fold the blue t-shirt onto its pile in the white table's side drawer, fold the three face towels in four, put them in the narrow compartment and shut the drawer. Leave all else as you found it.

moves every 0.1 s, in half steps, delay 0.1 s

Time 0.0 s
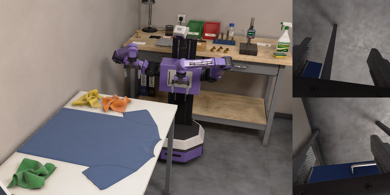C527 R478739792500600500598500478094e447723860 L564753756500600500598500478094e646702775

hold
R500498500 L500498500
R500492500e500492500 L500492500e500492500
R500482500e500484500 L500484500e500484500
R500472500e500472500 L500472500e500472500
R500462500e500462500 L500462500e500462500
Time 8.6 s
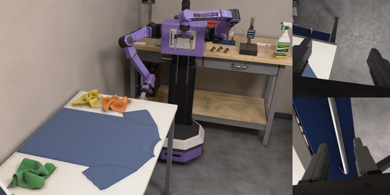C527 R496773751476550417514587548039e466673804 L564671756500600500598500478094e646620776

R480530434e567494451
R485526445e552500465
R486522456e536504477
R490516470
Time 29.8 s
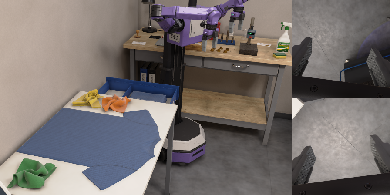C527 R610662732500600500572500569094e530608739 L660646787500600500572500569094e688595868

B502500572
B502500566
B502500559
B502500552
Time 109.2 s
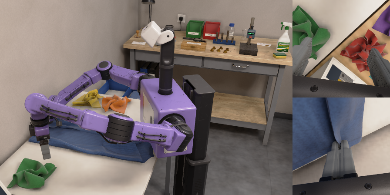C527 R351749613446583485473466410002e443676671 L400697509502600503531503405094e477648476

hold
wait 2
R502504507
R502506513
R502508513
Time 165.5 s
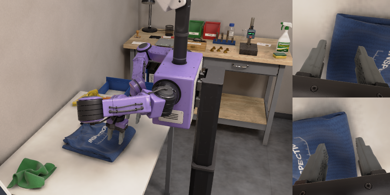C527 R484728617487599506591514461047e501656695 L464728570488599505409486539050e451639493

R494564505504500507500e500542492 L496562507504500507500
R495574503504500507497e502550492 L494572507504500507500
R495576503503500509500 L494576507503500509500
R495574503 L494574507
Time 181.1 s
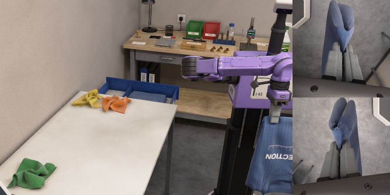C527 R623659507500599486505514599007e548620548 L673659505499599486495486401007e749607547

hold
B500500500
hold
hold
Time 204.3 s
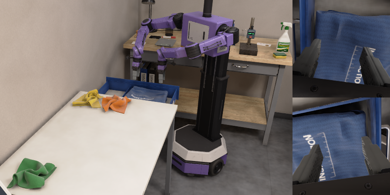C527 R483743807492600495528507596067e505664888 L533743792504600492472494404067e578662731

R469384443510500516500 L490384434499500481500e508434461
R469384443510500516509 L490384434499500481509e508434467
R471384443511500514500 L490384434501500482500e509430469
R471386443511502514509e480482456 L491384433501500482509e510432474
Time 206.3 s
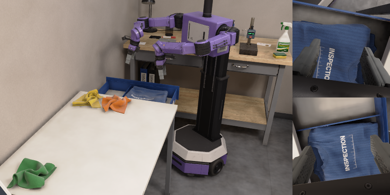C527 R473705788475597507528500596094e497655867 L534729761515599496472500404069e591658710

L523626452504500516500e555574469
L523626452505500518494e556570473
L523626452505500518500e557568477
L522622454506500516500e555564483
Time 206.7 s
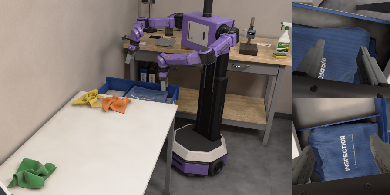C527 R473705788475597507528500596094e497655867 L537746754508600498472500404056e597666707

L516602467e540552493
L510580480502500507500e522540502
L503560490e510530509
L501550496
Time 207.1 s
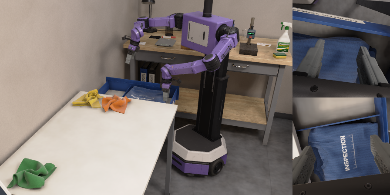C527 R473705788475597507528500596094e497655867 L540764749501600500472501404056e603676706

L500546500
L500546500
L500548500
L500546500
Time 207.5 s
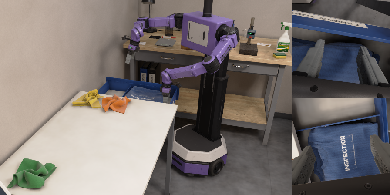C527 R473705788475597507528500596094e497655867 L540772748500600500472500404056e603680708

L493538502
L488528505e494520519
L481520507
L479514506
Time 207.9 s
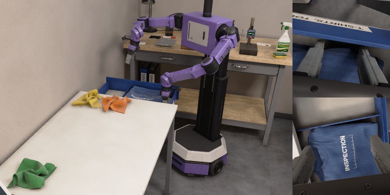C527 R473705788475597507528500596094e497655867 L539777749500600500472500404056e602682710

L477510506
L477506508
L475502507
L475500507
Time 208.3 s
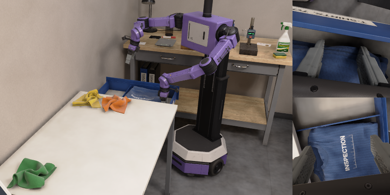C527 R473705788475597507528500596094e497655867 L536779750500600500472500404056e599684714

L474498509
L475500507
L481500507
hold
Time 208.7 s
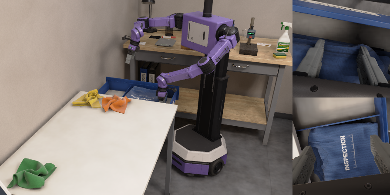C527 R473705788475597507528500596094e497655867 L532779751500600500472500404056e597684716

hold
hold
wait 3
L504498499
L509496497
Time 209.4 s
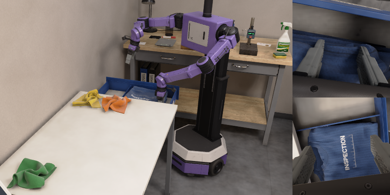C527 R473705788475597507528500596094e497655867 L531779751500600500472500404056e597684717

L516492494
L518492495
L521490494
L518486495e516496480
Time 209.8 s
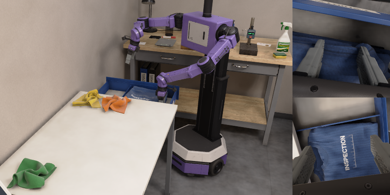C527 R473705788475597507528500596094e497655867 L533778750500600500472500404056e598683715

L516468496e516488475
L511446497500500500503e513478470
L508428500e510466467
L508418500e508460467
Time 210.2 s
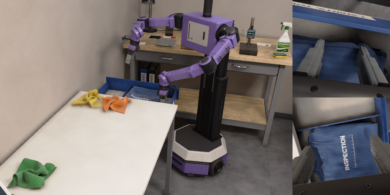C527 R473705788475597507528500596094e497655867 L535773750500600500472500404059e600680711

L508416502e507458469
L507414504501500498507e504456472
L503404511497500495500e491450483
L496394522497500491505e476444495
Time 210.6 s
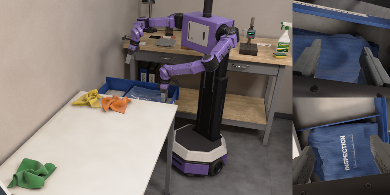C527 R473705788475597507528500596094e497655867 L536760750500600500472500404066e601673706

L491386529496500486500e463438506
L490382534496500484506e456434514
L489380536495500482500e455430518
L489378536495500482506e456428522
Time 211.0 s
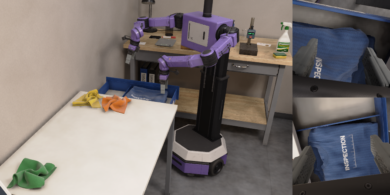C527 R473705788475597507528500596094e497655867 L535743754506600498472500404077e596664707

L489378536495500482500e457426527
L489378536495500482505e454424534
L489378536495500482500e457422537
Re500502500 L487378536494500484506e461420540
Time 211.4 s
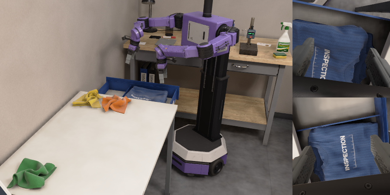C527 R473705788475597508528500596094e497655867 L534727759513599496472500404088e591655710

L487378536496500484500e463416545
L490384534496500484500e470422545
L494414525
L497450516
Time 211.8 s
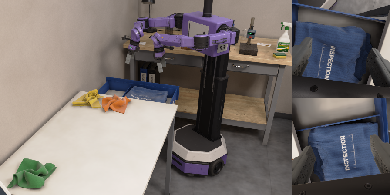C527 R473705788475597507528500596094e497655867 L532706765522597494472500404094e584641717

hold
hold
hold
hold
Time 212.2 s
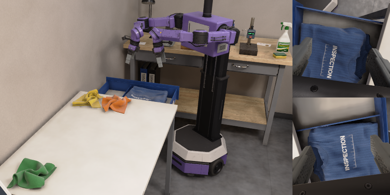C527 R473705788475597507528500596094e497655867 L532702766524597493472500404094e584639718

hold
B500500504
L500500500 B500500510
B500500519
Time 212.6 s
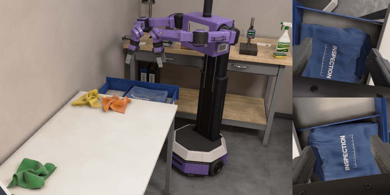C527 R473705787475597507527500596094e497655866 L532702765525597493473500404094e585639718

B500500527
B500500535
R501500496 B500500542
L502500499 B500500549
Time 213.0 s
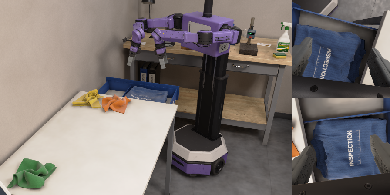C527 R477705774475597505518500598094e493655855 L537702758525597496482500402094e594639715

B500500555
B500500562
R502498499 B500500567
R502498499 B500500573
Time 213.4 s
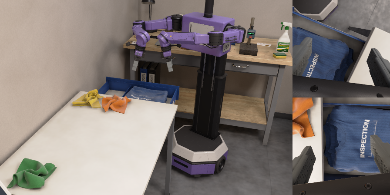C527 R484705754474597501504500600094e489655840 L547702747525597499496500400094e606639713

L502498499 B500500577
B500500582
B500500585
B500500588
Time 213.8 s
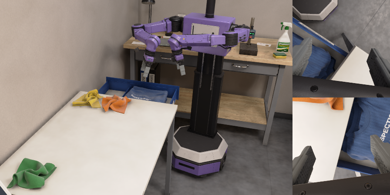C527 R505705723475597495480500598094e489655804 L567702731525597505520500402094e635639713

R502500499 B500500590
B500500592
B500500592
B500500592
